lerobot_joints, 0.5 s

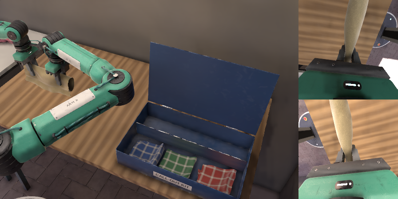R joints 99 32 -90 108 -81 86 -15, 534 -71 210, 1 10 -99, 100 0 1, 22. L joints 97 33 -88 108 99 -88 -15, 533 81 210, 1 -11 -99, -100 0 -1, 20. Torso joints 593. Base. Camera -192 -847 1041, 65 31 -69, 43 -90 1
{"right_j1.pos": 99.0, "right_j2.pos": 32.2, "right_j3.pos": -90.5, "right_j4.pos": 107.7, "right_j5.pos": -80.9, "right_j6.pos": 85.8, "right_j7.pos": -14.7, "right_grip.pos": 20, "left_j1.pos": 97.1, "left_j2.pos": 33.5, "left_j3.pos": -88.2, "left_j4.pos": 108.0, "left_j5.pos": 98.5, "left_j6.pos": -87.6, "left_j7.pos": -14.9, "left_grip.pos": 18, "t1.pos": 592.9, "forward.pos": 0.0, "left.pos": 0.0, "turn_left.pos": 0.0}

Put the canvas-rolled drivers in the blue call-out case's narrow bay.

{"right_j1.pos": 99.0, "right_j2.pos": 32.2, "right_j3.pos": -90.4, "right_j4.pos": 107.7, "right_j5.pos": -80.8, "right_j6.pos": 85.8, "right_j7.pos": -14.7, "right_grip.pos": 11, "left_j1.pos": 97.2, "left_j2.pos": 33.5, "left_j3.pos": -88.1, "left_j4.pos": 108.0, "left_j5.pos": 98.5, "left_j6.pos": -87.6, "left_j7.pos": -14.7, "left_grip.pos": 10, "t1.pos": 592.9, "forward.pos": 1.0, "left.pos": -19.6, "turn_left.pos": 0.0}
